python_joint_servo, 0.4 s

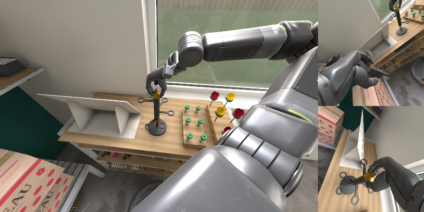R joints -11 114 24 133 97 -49 31, 357 -247 284, 0 1 -100, 91 42 0, 25, tips 14 27 124, 24 67 126, 5 66 125, -10 42 56, -22 41 51. L joints 132 82 -89 117 119 -86 0, 312 299 402, 0 0 -100, -71 71 0, 46, tips 15 -16 124, 24 -77 126, 6 -77 125, -10 -40 66, -22 -39 60. Torso joints 376. Base. Head -35 47. Camera 56 -46 588, 56 -40 -73, -58 -82 0
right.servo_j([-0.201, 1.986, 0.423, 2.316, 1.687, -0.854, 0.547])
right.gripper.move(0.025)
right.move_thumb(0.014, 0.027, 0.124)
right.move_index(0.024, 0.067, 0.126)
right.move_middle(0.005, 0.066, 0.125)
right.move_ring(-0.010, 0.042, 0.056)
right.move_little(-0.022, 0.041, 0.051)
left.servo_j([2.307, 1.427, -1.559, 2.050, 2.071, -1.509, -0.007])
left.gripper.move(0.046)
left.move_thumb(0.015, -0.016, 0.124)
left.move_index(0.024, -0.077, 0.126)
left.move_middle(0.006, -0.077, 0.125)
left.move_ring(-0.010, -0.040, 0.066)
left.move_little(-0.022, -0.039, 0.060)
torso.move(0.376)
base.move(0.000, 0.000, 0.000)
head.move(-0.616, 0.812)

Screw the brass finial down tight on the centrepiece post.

right.servo_j([-0.200, 1.983, 0.423, 2.317, 1.688, -0.855, 0.534])
right.gripper.move(0.026)
right.move_thumb(0.014, 0.026, 0.124)
right.move_index(0.024, 0.068, 0.126)
right.move_middle(0.005, 0.067, 0.125)
right.move_little(-0.022, 0.040, 0.051)
left.move_thumb(0.015, -0.016, 0.125)
left.move_middle(0.006, -0.078, 0.126)
left.move_little(-0.021, -0.039, 0.060)
